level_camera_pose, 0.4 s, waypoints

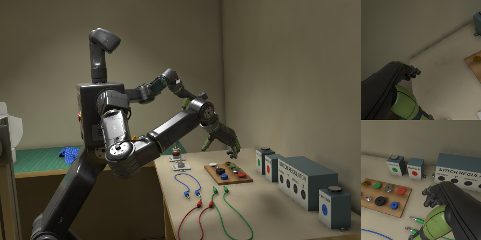R 126 307 1342, -18 81 56, 98 14 12, 88, tips 15 -12 123, 18 105 124, 4 77 121, -13 87 122, -27 94 107. L 45 247 1822, 0 100 0, -95 0 -31, 96, tips 15 12 123, 21 -106 124, 4 -106 125, -13 -107 122, -28 -104 102. Base. Camera 471, -1 14 99, 100 5 0
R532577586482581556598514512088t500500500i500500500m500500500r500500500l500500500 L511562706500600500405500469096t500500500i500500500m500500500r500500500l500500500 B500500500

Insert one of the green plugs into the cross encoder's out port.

R531577586482581556598514512071i497500500m503466454r503454445l506444455
